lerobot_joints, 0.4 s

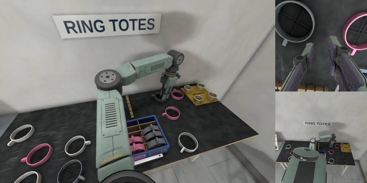R joints -8 103 89 82 77 99 2, 697 -302 89, -4 9 -100, -97 -23 2, 26. Torso joints 607. Base. Head -13 40. Camera 239 -19 546, 75 -17 -64, -22 -97 0
{"j1.pos": -8.0, "j2.pos": 102.8, "j3.pos": 88.5, "j4.pos": 82.1, "j5.pos": 76.7, "j6.pos": 98.6, "j7.pos": 2.2, "grip.pos": 21, "t1.pos": 606.5, "forward.pos": 0.0, "left.pos": 0.0, "turn_left.pos": 0.0, "pan.pos": -13.0, "tilt.pos": 40.1}

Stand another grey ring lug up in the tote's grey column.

{"j1.pos": -8.2, "j2.pos": 99.5, "j3.pos": 88.8, "j4.pos": 81.4, "j5.pos": 80.8, "j6.pos": 92.7, "j7.pos": 11.0, "grip.pos": 21, "t1.pos": 606.5, "forward.pos": 0.0, "left.pos": -0.2, "turn_left.pos": 0.0, "pan.pos": -13.0, "tilt.pos": 40.1}
